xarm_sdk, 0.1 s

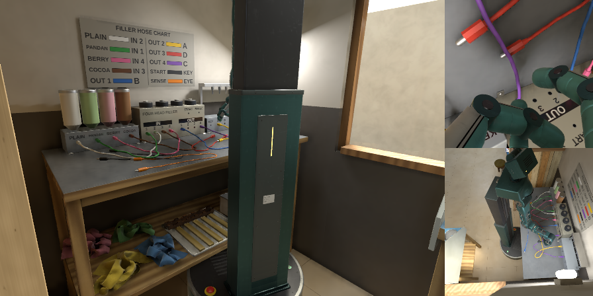R 395 -39 98, 11 57 -82, 15 80 58, 34, tips 0 29 106, 21 12 152, -20 12 152. Base. Camera -889 458 298, 90 -35 -25, -36 -93 1
arm.set_servo_cartesian([395.4, -39.3, 98.3, 144.7, 0.1, 169.2])
arm.set_gripper_position(198)
arm.move_thumb(0.0, 29.2, 106.0)
arm.move_index(20.6, 11.9, 152.4)
arm.move_middle(-20.4, 11.8, 152.4)
base.move(0.0, 0.0, 0.0)

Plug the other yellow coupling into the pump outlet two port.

arm.set_servo_cartesian([357.2, -20.7, 88.6, 147.3, 0.1, 188.4])
arm.set_gripper_position(200)
arm.move_index(21.1, 11.5, 152.8)
arm.move_middle(-20.8, 11.8, 151.6)
base.move(0.1, 0.0, 0.0)
